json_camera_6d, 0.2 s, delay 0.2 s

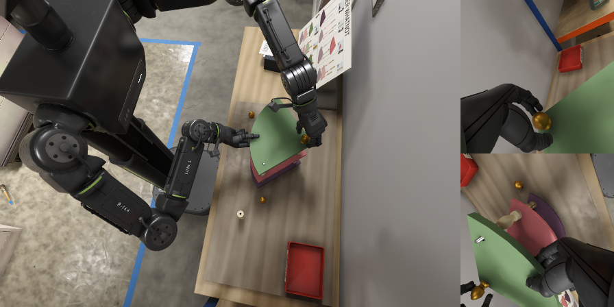R 84 -52 765, 98 -17 -5, 11 33 94, 7, tips 13 30 104, 21 49 105, 5 49 105, -9 36 47, -18 35 42. L 227 -49 718, 8 31 95, -57 -77 30, 35, tips 12 -15 105, 20 -64 105, 6 -63 105, -8 -34 51, -19 -33 46. Base. Camera 941, -8 -34 -94
{"right": {"position": [0.084, -0.052, 0.765], "rotation": [0.140, 0.930, -0.341, 0.105, 0.328, 0.939], "gripper": 0.007, "thumb": [0.013, 0.030, 0.104], "index": [0.021, 0.049, 0.105], "middle": [0.005, 0.049, 0.105], "ring": [-0.009, 0.036, 0.047], "little": [-0.018, 0.035, 0.042]}, "left": {"position": [0.227, -0.049, 0.718], "rotation": [-0.819, 0.562, -0.113, -0.568, -0.766, 0.301], "gripper": 0.035, "thumb": [0.012, -0.015, 0.105], "index": [0.020, -0.064, 0.105], "middle": [0.006, -0.063, 0.105], "ring": [-0.008, -0.034, 0.051], "little": [-0.019, -0.033, 0.046]}, "base": [0.000, 0.000, 0.000]}

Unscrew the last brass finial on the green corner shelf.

{"right": {"position": [0.084, -0.052, 0.765], "rotation": [0.140, 0.930, -0.341, 0.105, 0.328, 0.939], "gripper": 0.000, "thumb": [0.015, 0.049, 0.097], "index": [0.019, 0.040, 0.101], "middle": [0.004, 0.040, 0.101], "ring": [-0.009, 0.036, 0.046], "little": [-0.018, 0.035, 0.042]}, "left": {"position": [0.229, -0.049, 0.717], "rotation": [-0.994, 0.087, 0.060, -0.061, -0.939, 0.339], "gripper": 0.023, "thumb": [0.012, -0.022, 0.105], "index": [0.020, -0.059, 0.105], "middle": [0.005, -0.057, 0.105], "ring": [-0.008, -0.034, 0.055], "little": [-0.017, -0.032, 0.050]}, "base": [0.000, 0.000, 0.000]}
